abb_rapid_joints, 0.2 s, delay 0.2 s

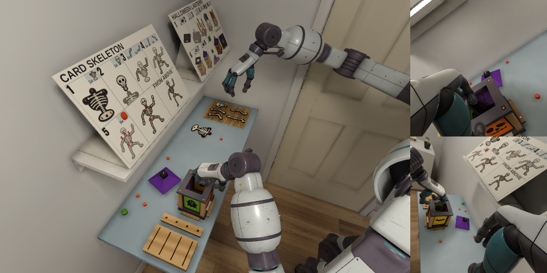R joints 99 25 -69 88 91 -72 -12, 727 88 423, -1 0 -100, 28 96 0, 45, tips 21 25 153, 30 90 155, 6 91 154. L joints 15 40 2 131 16 -96 47, 547 403 177, 3 2 -100, -87 -49 -4, 25, tips 24 -26 133, 25 -90 135, 8 -54 93. Torso joints 525. Base. Camera 161 769 958, 55 -48 -69, -63 -77 3
T_ROB_R: MoveAbsJ [99.1,24.8,-69.0,88.5,91.0,-71.8,-12.1], vmax, fine, tool0;
T_ROB_R: g_MoveTo 44.6;
T_ROB_R: Set_thumb [20.9,25.2,153.0];
T_ROB_R: Set_index [30.4,89.9,154.9];
T_ROB_R: Set_middle [6.0,90.5,154.1];
T_ROB_L: MoveAbsJ [15.5,40.3,1.6,131.0,16.2,-95.9,46.9], vmax, fine, tool0;
T_ROB_L: g_MoveTo 25.3;
T_ROB_L: Set_thumb [24.2,-26.2,133.5];
T_ROB_L: Set_index [24.8,-89.6,135.3];
T_ROB_L: Set_middle [8.4,-54.2,92.8];
Set_torso [525.4];
Set_base [0.0,0.0,0.0];

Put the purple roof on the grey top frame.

T_ROB_R: g_MoveTo 44.7;
T_ROB_R: Set_thumb [20.9,25.3,153.0];
T_ROB_R: Set_middle [6.0,90.3,154.1];
T_ROB_L: MoveAbsJ [16.7,40.6,2.0,131.5,17.2,-97.6,46.7], vmax, fine, tool0;
T_ROB_L: g_MoveTo 25.5;
T_ROB_L: Set_thumb [24.3,-26.2,133.4];
T_ROB_L: Set_index [25.0,-89.8,134.6];
T_ROB_L: Set_middle [8.4,-54.2,93.0];
Set_base [0.1,0.1,0.0];
